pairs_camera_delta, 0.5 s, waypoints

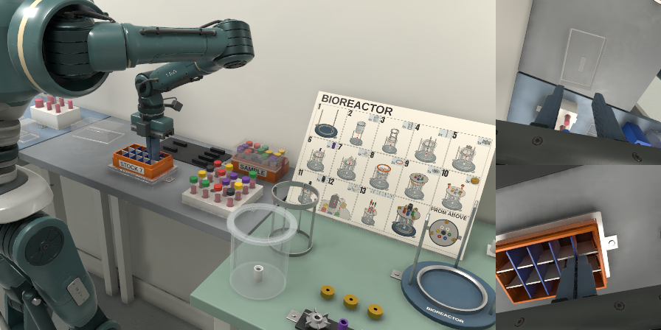R -260 -21 1197, -5 90 44, 87 26 -43, 1. L -498 -284 1371, -5 90 44, -35 40 -85, 40. Base. Camera 578, 5 -90 -44

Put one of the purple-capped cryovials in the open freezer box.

R: position x=+10 y=-22 z=-18 rotation rx=-0.2 ry=+2.1 rz=+1.1 grip=+10 | L: position x=+0 y=+0 z=+0 | base forward=+0 left=+0 turn_left=+0.0
